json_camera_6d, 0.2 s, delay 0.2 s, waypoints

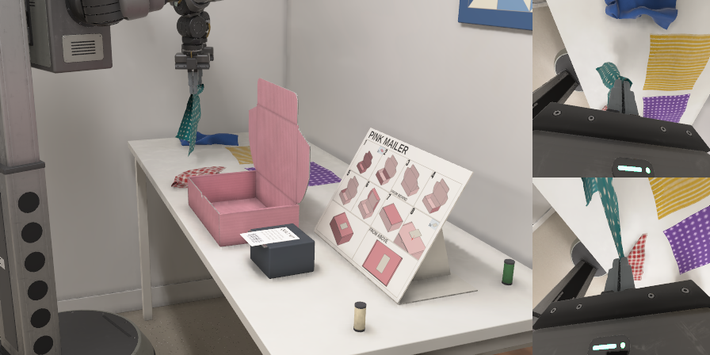R -242 -291 2224, 0 94 34, 100 0 2, 2. L -244 -346 2398, 0 97 25, 100 0 2, 2. Base. Camera 1412, 1 -96 -29
{"right": {"position": [-0.242, -0.291, 2.224], "rotation": [-0.018, -0.335, 0.942, 1.000, -0.002, 0.019], "gripper": 0.002}, "left": {"position": [-0.244, -0.346, 2.398], "rotation": [-0.020, -0.247, 0.969, 1.000, -0.001, 0.021], "gripper": 0.002}, "base": [0.000, 0.000, 0.000]}

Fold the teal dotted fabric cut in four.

{"right": {"position": [-0.240, -0.291, 2.224], "rotation": [-0.028, -0.328, 0.944, 1.000, -0.004, 0.028], "gripper": 0.000}, "left": {"position": [-0.244, -0.347, 2.400], "rotation": [0.044, -0.263, 0.964, 0.999, 0.018, -0.041], "gripper": 0.000}, "base": [0.000, 0.000, 0.000]}
